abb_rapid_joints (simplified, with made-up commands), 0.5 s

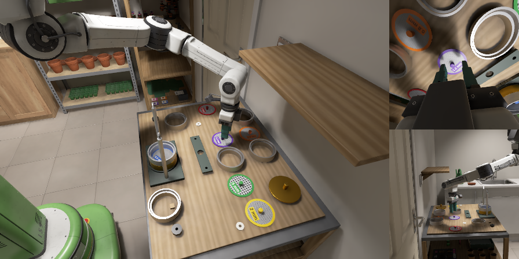R joints -26 78 108 75 -83 -71 -5, 838 -130 73, -1 0 -100, -73 -69 0, 38. Torso joints 548. Base. Camera 467 -651 658, 30 68 -67, 91 -42 -2
MoveAbsJ [-26.3,78.2,107.5,74.8,-83.0,-70.6,-4.7], v10, fine, tool0;
g_MoveTo 38.3;
Set_torso [548.3];
Set_base [0.0,0.0,0.0];

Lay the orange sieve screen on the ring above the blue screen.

MoveAbsJ [-11.9,74.9,101.1,38.4,-89.0,-71.1,6.1], v300, fine, tool0;
Set_base [0.1,0.0,0.0];
